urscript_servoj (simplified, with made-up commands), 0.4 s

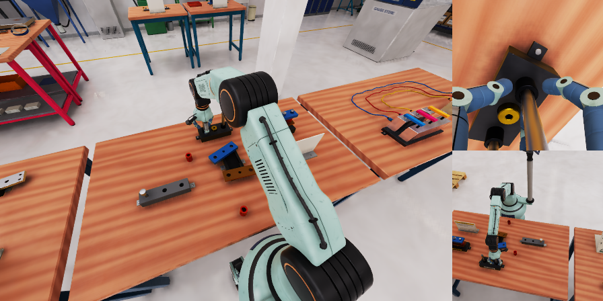R joints -7 49 65 -1 53 8, 665 76 66, 14 1 -99, 99 -1 14, 40, tips 0 -28 146, 25 14 146, -24 14 147. Torso joints 312. Base. Head -20 52. Camera 41 184 658, 58 -21 -78, -35 -94 0
servoj([-0.1170, 0.8570, 1.1353, -0.0258, 0.9274, 0.1390])
rq_move(183)
set_thumb([0.000, -0.028, 0.146])
set_index([0.025, 0.014, 0.146])
set_middle([-0.024, 0.014, 0.147])
set_torso([0.312])
set_base([0.000, 0.000, 0.0000])
set_head([-0.3524, 0.9007])

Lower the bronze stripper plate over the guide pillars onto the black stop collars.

servoj([-0.1178, 0.7651, 1.0694, -0.0234, 1.0856, 0.1351])
rq_move(182)
set_thumb([0.000, -0.029, 0.146])
